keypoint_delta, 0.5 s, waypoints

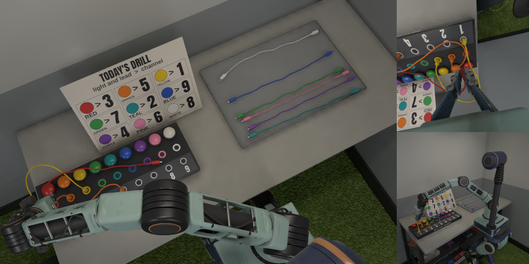R -465 1024 156, -23 89 40, -87 0 -49, 11. Base. Camera 1178, -1 94 35, 100 1 0

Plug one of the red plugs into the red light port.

R478553482493495506510494520 B500500500
